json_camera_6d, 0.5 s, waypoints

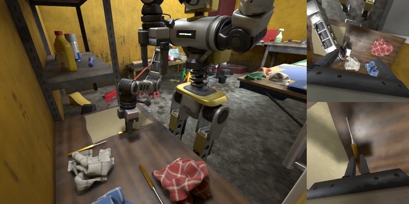R -112 129 663, -6 91 42, 48 39 -78, 13. L 1 -120 501, 2 89 46, 52 38 -76, 110. Base. Camera 1269, -2 -89 -46
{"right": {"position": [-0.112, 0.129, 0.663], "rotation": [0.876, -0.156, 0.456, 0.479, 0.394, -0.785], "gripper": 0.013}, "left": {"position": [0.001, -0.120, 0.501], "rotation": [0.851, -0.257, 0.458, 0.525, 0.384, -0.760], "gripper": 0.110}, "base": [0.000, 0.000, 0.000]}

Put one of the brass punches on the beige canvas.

{"right": {"position": [-0.120, 0.105, 0.680], "rotation": [0.674, -0.208, 0.709, 0.728, 0.348, -0.591], "gripper": 0.000}, "left": {"position": [0.000, -0.120, 0.501], "rotation": [0.851, -0.257, 0.458, 0.525, 0.384, -0.760], "gripper": 0.110}, "base": [0.000, 0.000, 0.000]}
